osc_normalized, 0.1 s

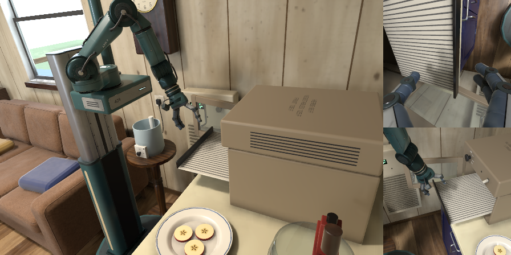R 413 59 1104, 43 0 -90, -90 0 -43, 79, tips 0 -48 122, 10 47 123, -10 46 123. Camera 899 -704 1526, -48 76 -44, 87 49 -10

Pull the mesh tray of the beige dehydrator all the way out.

[0.000, 0.001, 0.007, 0.001, 0.005, -0.001, -0.50, 0.000, 0.000, 0.000, 0.000, 0.000, 0.000, 0.000, 0.000, 0.000]
